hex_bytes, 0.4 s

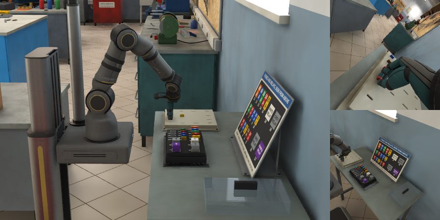R 28 666 1927, 0 100 0, 0 0 100, 4, tips 13 30 104, 20 47 106, 6 47 105. Base. Camera 681, 0 31 95, 100 -1 0

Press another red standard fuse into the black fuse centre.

7F87AB6D5800800800FFF8068517E17F67DC7EC7F67E67E9800800800
